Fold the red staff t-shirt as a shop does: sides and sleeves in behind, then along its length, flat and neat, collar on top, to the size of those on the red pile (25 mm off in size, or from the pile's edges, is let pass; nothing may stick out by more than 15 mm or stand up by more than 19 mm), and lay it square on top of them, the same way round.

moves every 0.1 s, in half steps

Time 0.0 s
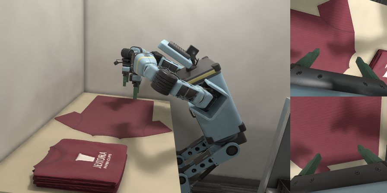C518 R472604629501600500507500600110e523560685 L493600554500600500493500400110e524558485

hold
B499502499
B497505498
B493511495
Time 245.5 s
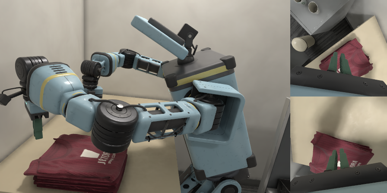C518 R440605488496600496589506545009e476546560 L422591402500600500443500582010e485556363

R541480511499466504500 L507500490500520500500
R541480511499466502500 L507500490499520502500
R541480511499466502500 L507498490499522502500
R544482511498466503500 L506498492500522500500
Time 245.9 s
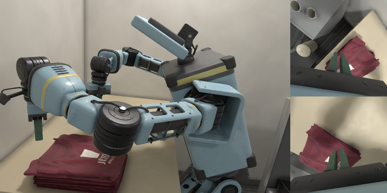C518 R449601490494600494575508566009e478544566 L423590400500600500457500590010e487556361

R545482512499466504500 L507498490500522500500
R545484512499466504500 L507500490500522500500
R548484511498466503500 L507500490500522500500
R550486512499466502500 L507500490500520500500
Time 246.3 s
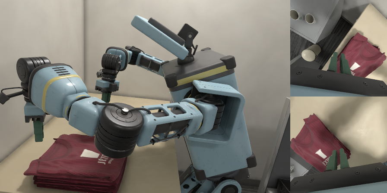C518 R458597492493599491558512581009e481543573 L424590398500600500471500596010e488556359

R550488512501466503500e515490525 L507498490500520500500
R553490512499464504500 L507500490498522499500
R554490513498464503500 L507498490498522499500
R554492513498466503500 L507498490500522500500
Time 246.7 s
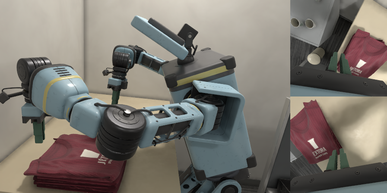C518 R469595495492599488534514593009e485542579 L426590396500600500487500599010e490556358

R550496512499470502500 L506498492500520500500
R545498509499472502500 L506500492500518500500
R536498508501478503500 L503500492500514500500
R525498505501484503500 L503500495500508500500
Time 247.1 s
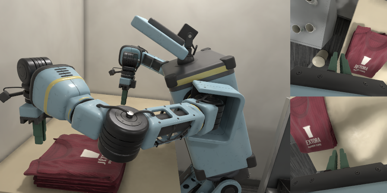C518 R480594498493599485512516598009e487542583 L427590394500600500501500600010e491556356

R514500505500492500500 L501500498500504500500
hold
hold
hold
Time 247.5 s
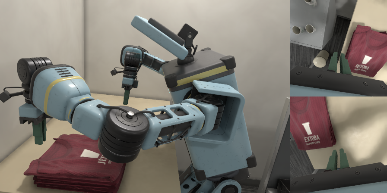C518 R482594498494599485507516598009e487543584 L427590393500600500504500600010e491556356

R486500495500500500511 L498504506500500500511
R472500491502500501500e493492488 L495510514
R456502489503500499500 L490516522
R444504486503500499500 L488520528
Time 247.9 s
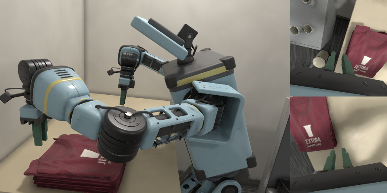C518 R477594497494599486507515599020e486542582 L426592396500600500504500600021e490558357

R436508483504500501500 L486522534501502503500
R432512482504500501500 L486528534e486504517
R432514482504500501500 L486530534
R435516482504500501500 L486528534501500503500
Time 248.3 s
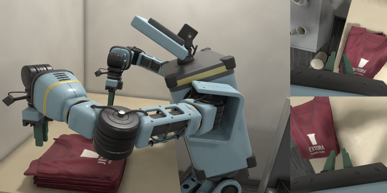C518 R463596493494599489507512599020e482544575 L423597403499600500505500600021e486559361

R436520483505500503500 L487532533
R438522484505500503500 L488530531501502503500
R443524485504502501500 L488532528
R443526485504502501500 L490532529
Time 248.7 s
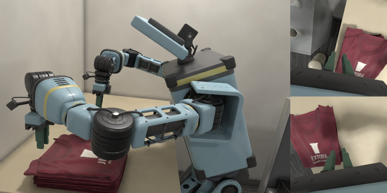C518 R449601489493599492507508599020e478547567 L421604410497600500506500600021e483562365

R447528485503500502500 L491534528501502503500
R450530485503500502500 L491534528
R451530486504500501500e489508463 L490534525
R453534487504500501500 L491536523
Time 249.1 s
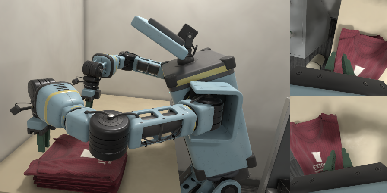C518 R438607486493600496507505600020e475550559 L419611416496600500507500600021e481565369

R456534487503500502500 L494536523501502503500
R457536488505500503500 L494536523
R459534489506500502500 L494536523
R462536488 L495538521
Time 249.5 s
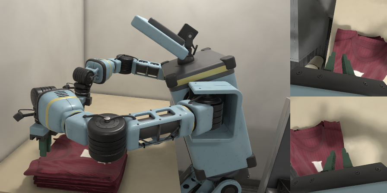C518 R430614484492600499507502600020e473554550 L418618420495600501508500600021e480569372

R462540488502500501500 L496540519
R465544488502500501500 L496542519
R469550488 L497542515
R474556489 L497542508
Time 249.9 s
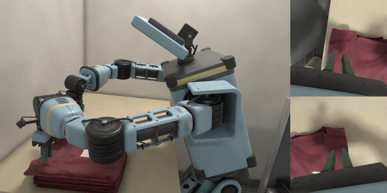C518 R421624481492600500507500600020e471560542 L417628425495600501508500600021e479573375

R485554494 L499540502
R494548498 L500536500
R500540500 L500528500
R500528500 L500520500
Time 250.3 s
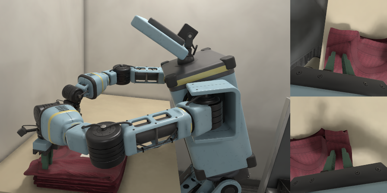C518 R419635480492600500507500600020e471566539 L416636425495600501508500600021e479576376

R500514500
R500506500
L500502500
hold
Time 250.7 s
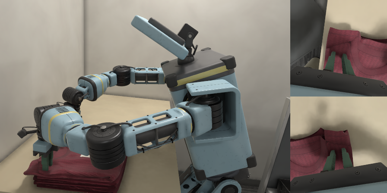C518 R420637480491600500507500600020e472567539 L416637425495600501508500600021e479577376

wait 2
R500502500 L500500500
R497504501 L497500501
R494502501
R493502500 L494500501
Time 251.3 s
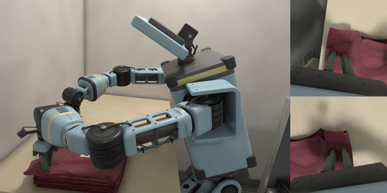C518 R419637480492600500507500600020e472567539 L416637425495600501508500600021e479577376

R492500502 L490500500
R490502500 L489502502
R490502500 L489502502
R491502499 L490500500
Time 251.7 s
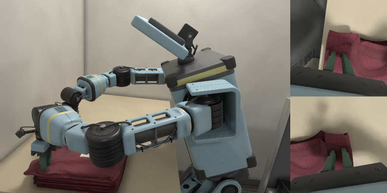C518 R417637481492600500507500600020e472567537 L414637425495600501508500600021e478577378

R490500500 L490500500
hold
hold
hold
hold
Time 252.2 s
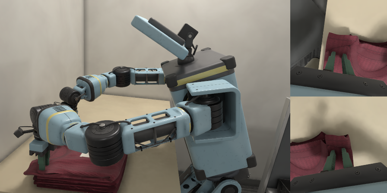C518 R416637481491600500507500600020e472568537 L413637425495600501508500600021e477577379

hold
R497502501
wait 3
R500504500 L498502499
R500508500 L498504499
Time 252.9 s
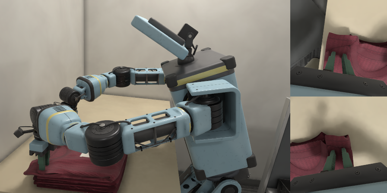C518 R416637481491600500507500600020e472568536 L413637425495600501508500600021e477577379

hold
R498504499
R497504501 L497502501
R496504499 L494502501
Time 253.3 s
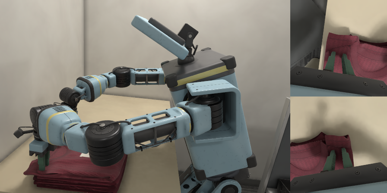C518 R416638481491600500507500600020e472568536 L413637425495600501508500600021e477577379

R494504501 L494502501
R493504500 L494502501
R493504500 L493502500
R493504500 L492502502
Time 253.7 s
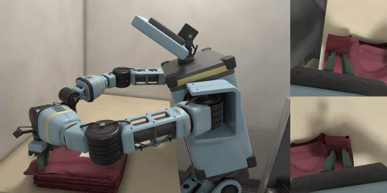C518 R415638481492600500507500600020e472568535 L412637425495600501508500600021e477577380

R493504500 L494502501
hold
hold
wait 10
R497506501 L498504499
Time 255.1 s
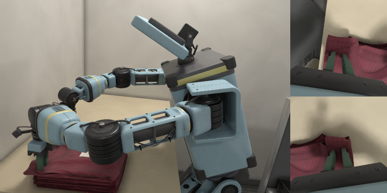C518 R414638481492600500507500600020e472568535 L412637425495600501508500600021e477577381

R497508501 L498506499
hold
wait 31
L496504499
R494506501 L494502501
